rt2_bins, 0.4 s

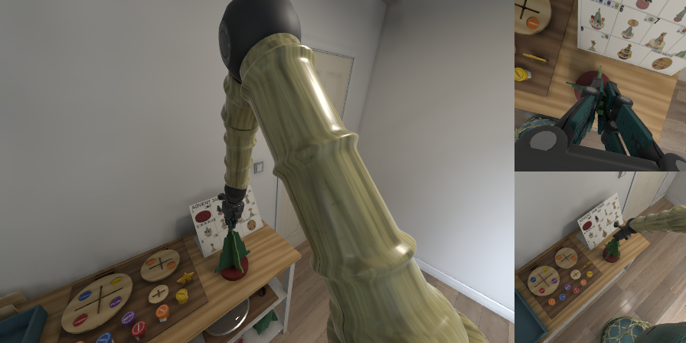R 747 -233 288, 32 5 -95, 14 -99 0, 5. Camera 132 -45 828, 81 -43 -40, -47 -88 0

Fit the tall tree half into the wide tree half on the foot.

0 127 128 125 128 127 128 255
